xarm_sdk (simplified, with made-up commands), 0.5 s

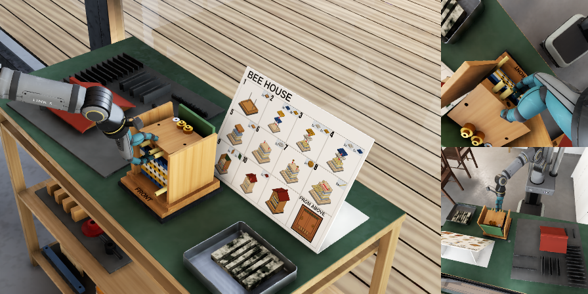R 602 -241 157, 91 2 -42, -42 -1 -91, 37, tips 12 14 105, 17 64 105, 3 64 106. Base. Camera -79 -1334 1131, 51 61 -60, 78 -63 1
arm.set_servo_cartesian([602.1, -240.5, 156.8, -115.1, 0.1, -88.7])
arm.set_gripper_position(392)
arm.move_thumb(12.3, 14.1, 104.6)
arm.move_index(17.3, 63.9, 105.3)
arm.move_middle(3.3, 63.9, 105.5)
base.move(0.0, 0.0, 0.0)

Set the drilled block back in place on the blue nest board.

arm.set_servo_cartesian([578.7, -241.1, 160.1, -115.1, 0.1, -88.6])
arm.set_gripper_position(397)
arm.move_thumb(13.1, 14.2, 104.6)
arm.move_index(17.3, 64.2, 105.3)
arm.move_middle(3.3, 64.9, 105.5)
base.move(-0.1, -0.2, 0.0)
